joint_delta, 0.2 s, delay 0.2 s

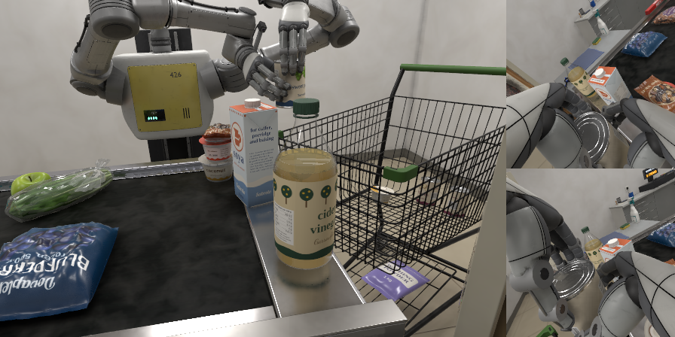R joints 123 5 -71 95 -130 93 -8, 453 331 1068, 45 74 -50, 85 -53 0, 67, tips 11 7 134, 25 89 136, 7 91 135, -11 88 131. L joints 69 106 -28 137 107 -76 44, 454 331 1115, 0 0 -100, -97 26 0, 73, tips 11 -5 134, 25 -93 136, 7 -94 136, -11 -88 132. Torso joints 569. Camera 1268 110 1192, -92 14 -38, 17 99 -4

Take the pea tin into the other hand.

R501501501501500501500486t503546490i498472495m500484497r500493499 L500500500500500499500525t498511499i499485500m500483499r500480500
